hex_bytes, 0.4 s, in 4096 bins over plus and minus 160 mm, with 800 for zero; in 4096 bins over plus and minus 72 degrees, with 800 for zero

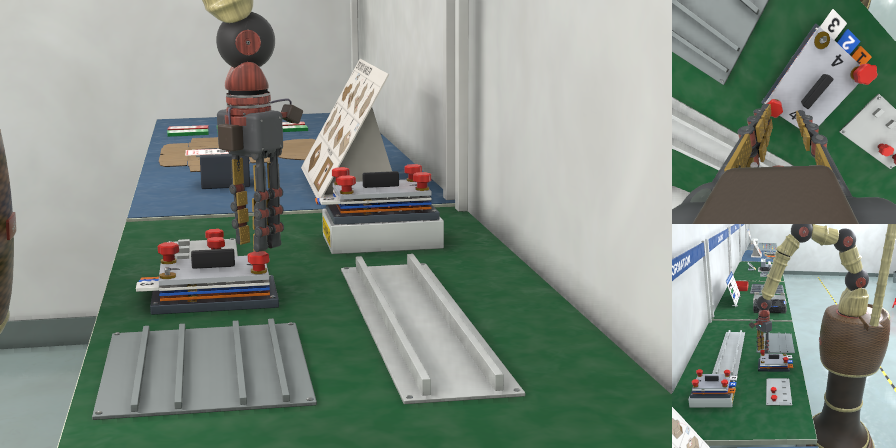R -127 373 1593, 1 100 1, -71 0 70, 41. Base. Camera 1277, -1 22 97, 100 2 0

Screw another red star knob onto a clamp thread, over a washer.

682A648037F78043A3B0B800800800
